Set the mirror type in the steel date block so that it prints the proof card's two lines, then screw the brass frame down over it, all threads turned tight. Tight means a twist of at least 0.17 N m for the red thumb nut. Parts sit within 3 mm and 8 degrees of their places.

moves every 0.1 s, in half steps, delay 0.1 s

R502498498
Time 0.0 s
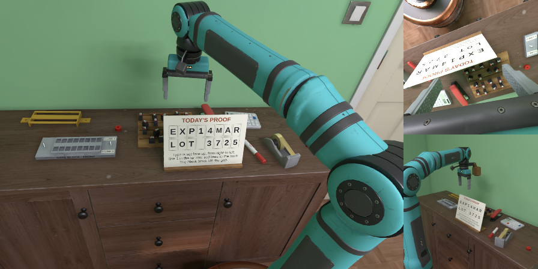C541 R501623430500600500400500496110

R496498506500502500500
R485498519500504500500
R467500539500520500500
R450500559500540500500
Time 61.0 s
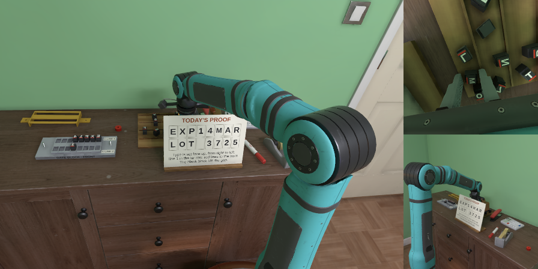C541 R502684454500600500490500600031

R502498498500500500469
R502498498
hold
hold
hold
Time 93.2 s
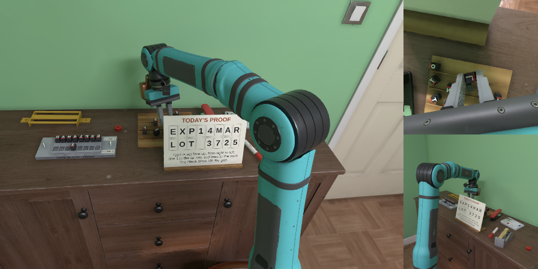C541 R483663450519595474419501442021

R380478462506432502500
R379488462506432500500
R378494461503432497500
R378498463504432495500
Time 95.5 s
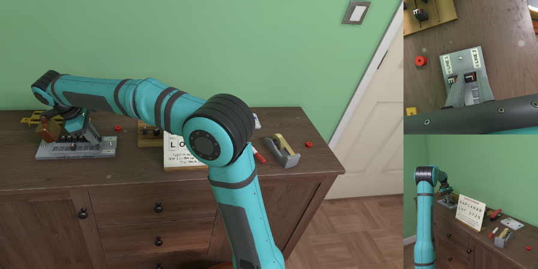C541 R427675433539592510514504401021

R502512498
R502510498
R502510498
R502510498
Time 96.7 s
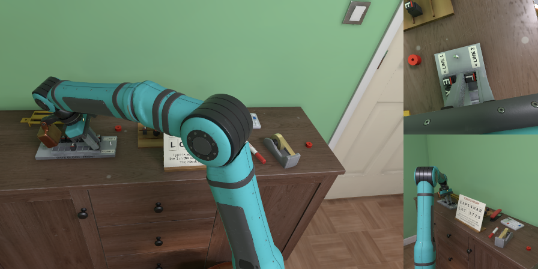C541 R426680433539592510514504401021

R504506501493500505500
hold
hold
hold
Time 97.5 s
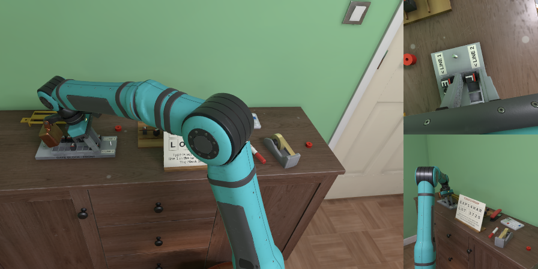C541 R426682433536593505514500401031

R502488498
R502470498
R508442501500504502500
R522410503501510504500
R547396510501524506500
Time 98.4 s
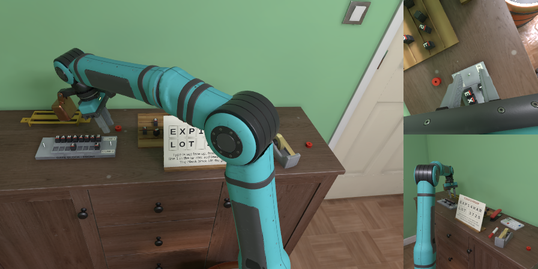C541 R438663436532595500494502400031

R637488533501564506500
R637492533499564504500
R636496534499564503500
R636496535498562501500
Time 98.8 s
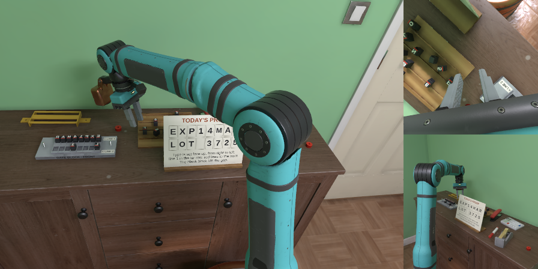C541 R464659443525596487453500412031

R635496535497562499500
R637500534496562498500
R637504533495562497500
R633516533494562495500
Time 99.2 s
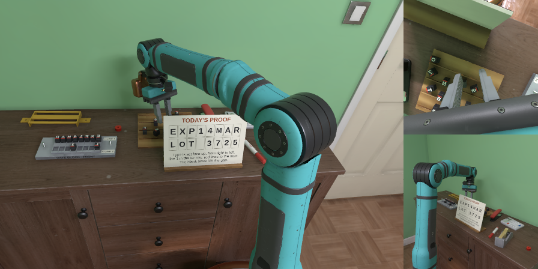C541 R487660449518596477424498435031

R624534532493558492500
R606554526493550493500
R578568519495536493500
R547570511495522496500
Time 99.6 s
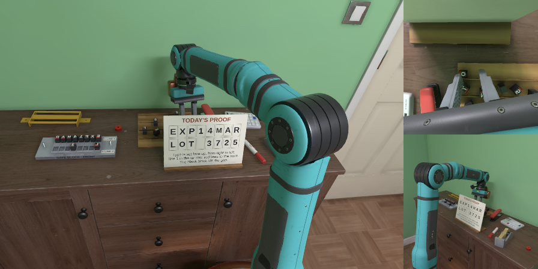C541 R507666454511594468407499464031

R524560504
R510542501
hold
hold
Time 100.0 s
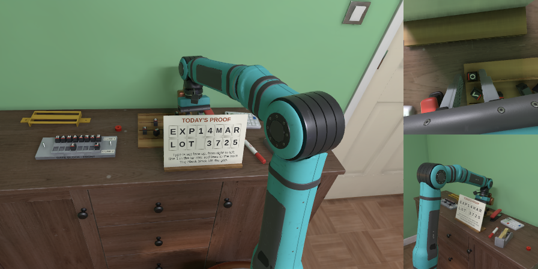C541 R511676456510593465404500471031

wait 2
R501506498
R501516498
R501526498
R502528499
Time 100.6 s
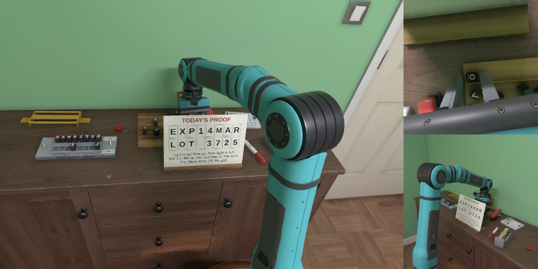C541 R511678456511593465404500470031

R502524499
R502518499
R501510498
hold
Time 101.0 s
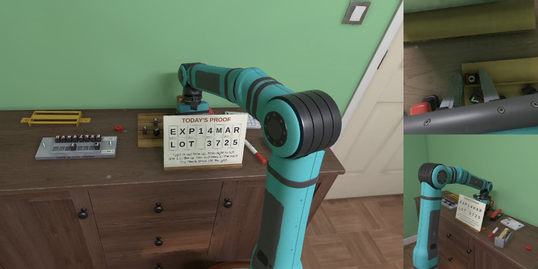C541 R511682456511593465404500470031

R500500500
R502498501502500501469
hold
R502498499
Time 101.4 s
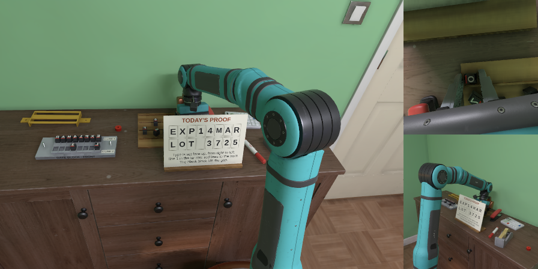C541 R511683456511593465404500470021

hold
hold
hold
R501478498
R499456498
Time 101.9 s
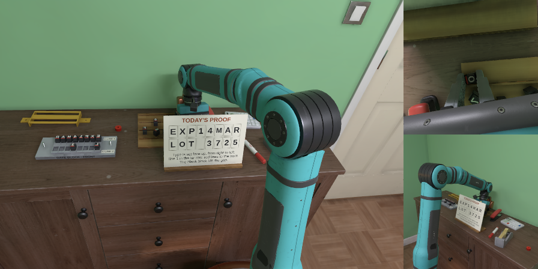C541 R511683456511593466404500470021

R491418495502506499500
R476394491505516497500
R441392482509536497500
R406408473513554497500
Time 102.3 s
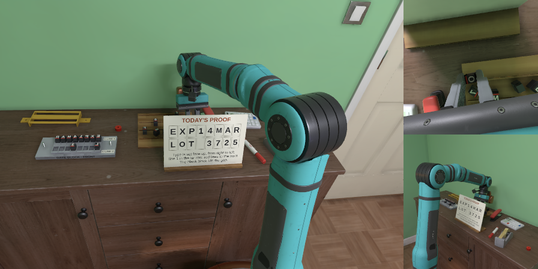C541 R509673455510594467404501474021

R378438466517570497500
R366462461516576498500
R361482460514578500500
R357494462512578503500
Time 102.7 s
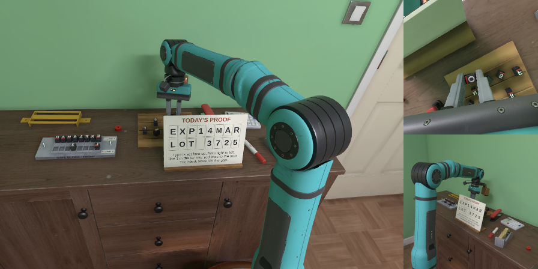C541 R488660450500597475401504515021

R356498462511580506500
R355500461509580507500
R356498461506580508500
R356500461504580509500
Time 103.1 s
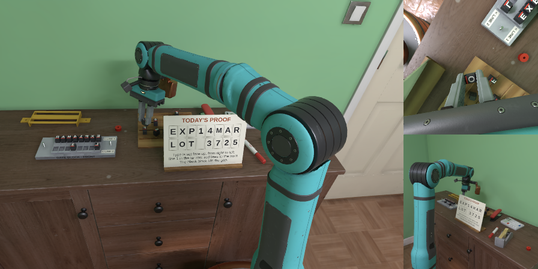C541 R466659444490598482416501554021

R357500462500580513500
R359506462499580516500
R363516462496576515500
R370532464495570516500
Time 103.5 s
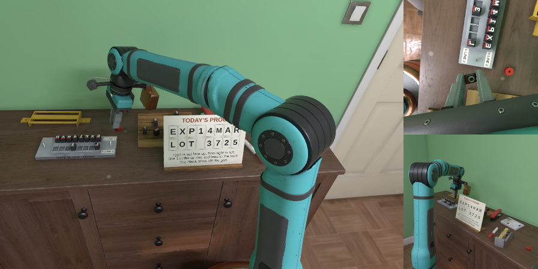C541 R442660438478597491450496586021

R397552471496554514500
R427566479497538510500
R461562489499520506500
R483550495
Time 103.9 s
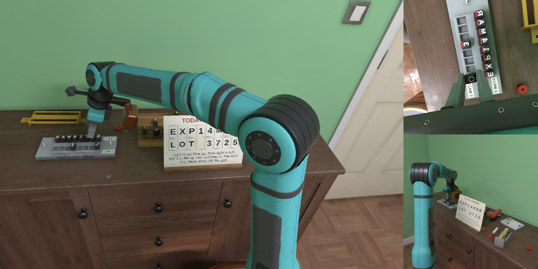C541 R422669432469595499485496599021

R496528497
R502512498
R502500498
hold
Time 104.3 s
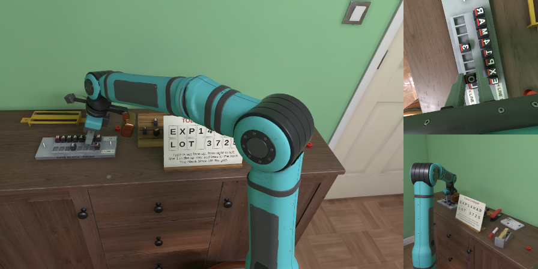C541 R420674432468595499486496599021

hold
R502500498
R502504498
R502508498
R502510498
R502512498
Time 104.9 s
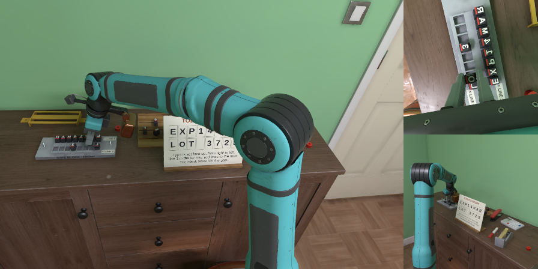C541 R420675432468595499486496599021

R502512498
R502512498
R502512498
R502510498
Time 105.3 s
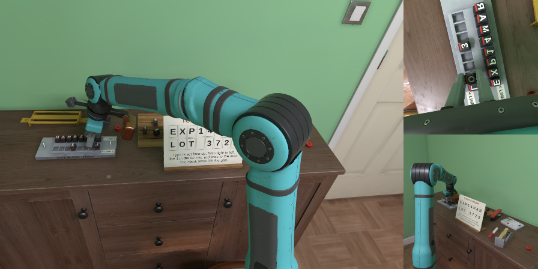C541 R420678432468595499486496599021

R502508498
R500504498
hold
R499500496
